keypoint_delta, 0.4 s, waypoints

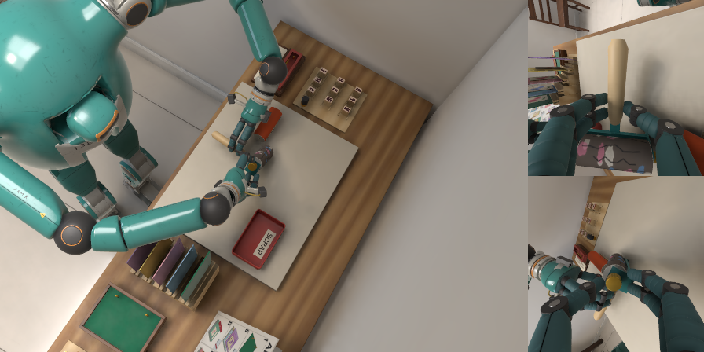R 61 1280 457, 38 66 65, 7 68 -73, 31, tips 0 -24 145, 12 24 147, -12 23 147. L 27 1335 538, -36 67 -65, 35 74 58, 15, tips 0 16 145, 12 -16 146, -12 -16 146. Base. Camera 1412, 7 94 32, 100 -7 0

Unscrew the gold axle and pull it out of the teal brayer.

R500499500528509476472493525t500507500i500493500m500492500 L500500500495488492506510509t500473487i500524488m500525487
